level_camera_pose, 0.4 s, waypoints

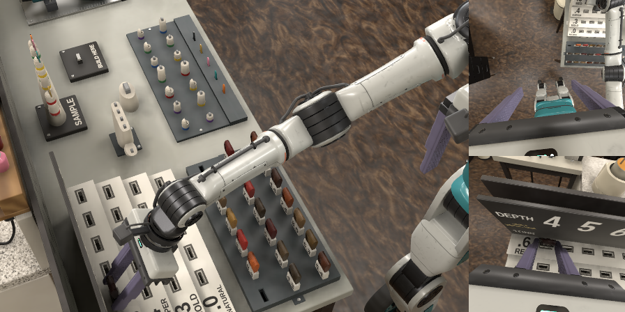R -204 1101 493, -50 84 -21, -39 0 92, 43. L 305 694 437, 0 100 0, -56 0 83, 128. Camera 1991, 1 81 59, 100 -1 0
R449775373450584479461500592043 L576673359500600500444500583128

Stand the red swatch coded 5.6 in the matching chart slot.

R452773374450584479461500592043
